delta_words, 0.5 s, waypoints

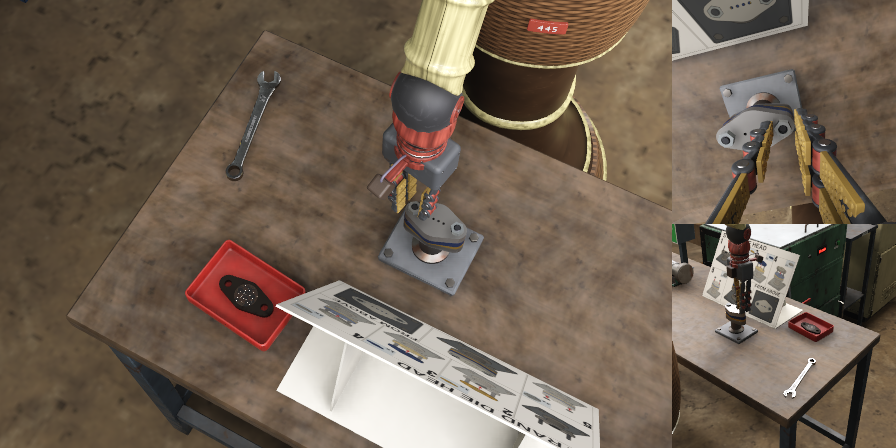R 84 1222 595, 0 100 0, -78 0 63, 25. Camera 1356, -2 91 42, 100 2 0

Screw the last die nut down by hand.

R right 1 down 1 near 1 cw 1 close 14
